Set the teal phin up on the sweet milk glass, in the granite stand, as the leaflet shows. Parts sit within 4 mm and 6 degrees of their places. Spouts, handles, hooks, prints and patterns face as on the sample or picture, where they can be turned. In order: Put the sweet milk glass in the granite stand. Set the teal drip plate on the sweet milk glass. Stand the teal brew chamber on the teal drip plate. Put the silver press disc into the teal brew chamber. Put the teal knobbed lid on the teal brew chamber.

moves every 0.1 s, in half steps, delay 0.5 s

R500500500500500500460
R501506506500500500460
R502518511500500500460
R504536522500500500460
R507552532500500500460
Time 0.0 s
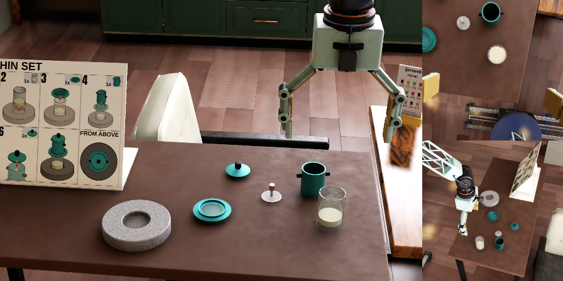C531 R560671537500600500599500490176e589507455

R508568537500500500460
R510580539502500501460
R509580533
R508574527
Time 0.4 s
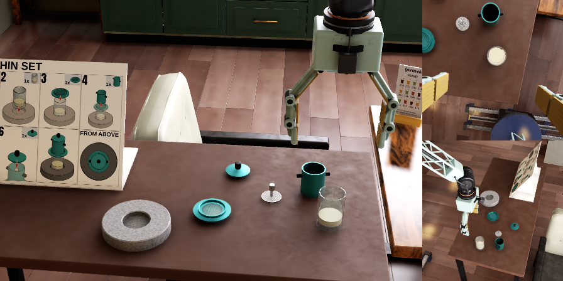C531 R561675539500600500599500490139e589509458

R505556518
R501538508503500500500
R500520503
R500508500
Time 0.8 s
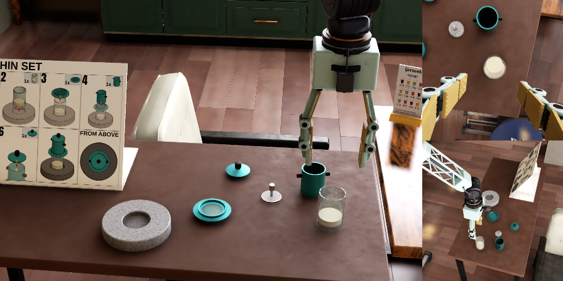C531 R562688546500600499599500490088e588518467

hold
hold
R500502500
R499518502
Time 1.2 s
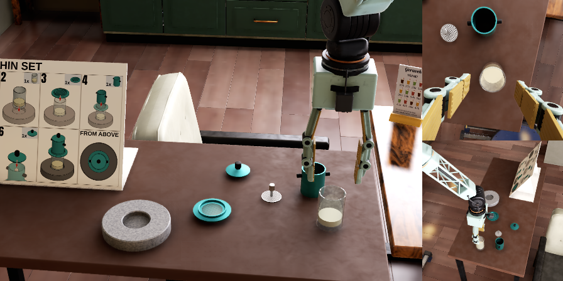C531 R563699550500600499599500490085e587527474

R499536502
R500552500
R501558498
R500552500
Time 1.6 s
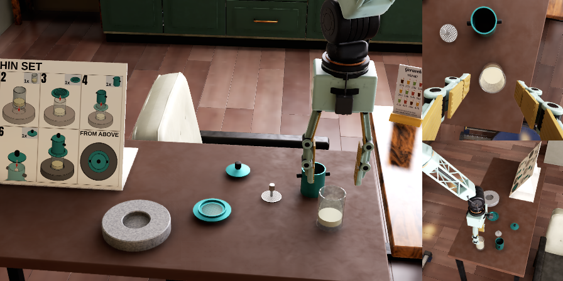C531 R563699550500600500599500490084e587527474

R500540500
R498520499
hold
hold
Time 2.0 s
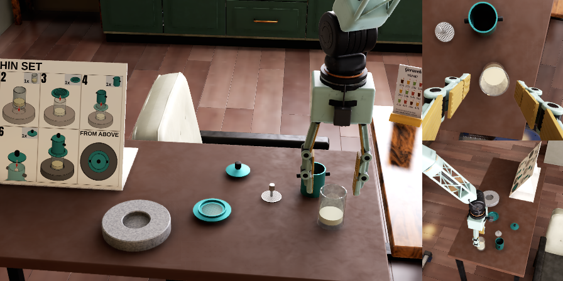C531 R563709550500600500599500490085e585533479

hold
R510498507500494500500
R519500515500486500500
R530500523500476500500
